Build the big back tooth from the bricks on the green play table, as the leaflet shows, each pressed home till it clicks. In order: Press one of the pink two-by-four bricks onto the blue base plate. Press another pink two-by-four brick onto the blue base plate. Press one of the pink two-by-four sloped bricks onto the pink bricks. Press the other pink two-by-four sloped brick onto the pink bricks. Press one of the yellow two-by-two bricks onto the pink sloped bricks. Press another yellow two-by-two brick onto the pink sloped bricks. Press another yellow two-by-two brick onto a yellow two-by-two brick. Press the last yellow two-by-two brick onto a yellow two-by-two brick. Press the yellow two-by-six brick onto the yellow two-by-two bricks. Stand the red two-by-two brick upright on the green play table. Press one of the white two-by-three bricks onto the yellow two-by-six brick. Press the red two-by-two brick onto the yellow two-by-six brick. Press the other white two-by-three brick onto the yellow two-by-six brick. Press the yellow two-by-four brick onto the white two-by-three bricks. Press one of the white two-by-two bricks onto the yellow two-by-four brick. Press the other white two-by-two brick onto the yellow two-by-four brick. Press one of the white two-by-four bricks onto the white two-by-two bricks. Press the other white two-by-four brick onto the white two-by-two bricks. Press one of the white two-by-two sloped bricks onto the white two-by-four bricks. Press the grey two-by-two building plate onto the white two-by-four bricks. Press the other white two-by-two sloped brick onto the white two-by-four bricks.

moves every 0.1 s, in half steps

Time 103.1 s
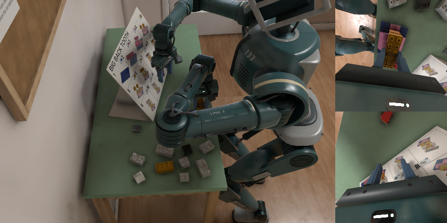C549 R490718490500600500440500420052e524669557 L525721446500600500400500498031e497660377

hold
hold
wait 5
L500498500
hold
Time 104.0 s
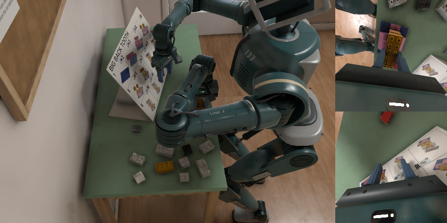C549 R490718490500600500440500420052e524669557 L525720446500600500400500498031e497660377

hold
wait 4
L500508500
L500514500498500499500
L499514502
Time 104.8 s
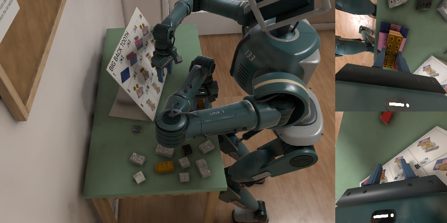C549 R490718490500600500440500420052e524669557 L525722446500600499400500498031e497661377

L499510502
L500510500
L501514498
L501518498
L501524496
L501530496
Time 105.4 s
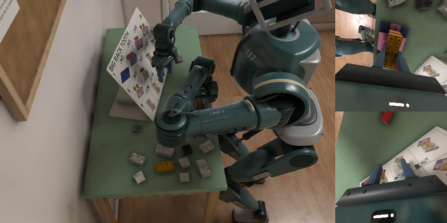C549 R491718490500600500440500420052e524669557 L525723446500600499400500498031e497662377

L501534496
R498500499
L501532496
hold
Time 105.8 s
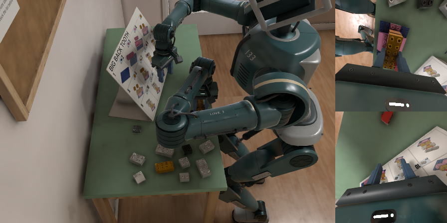C549 R491718490500600500440500420052e524669557 L525723447499600500400499498031e497662377

hold
L501518496
L501508496
L501500498
L501492498
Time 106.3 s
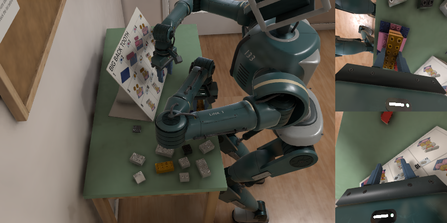C549 R490718490500600500440500420052e524669557 L525724447500600500400500498031e497662377

L501492498
hold
L501504498
L500508500
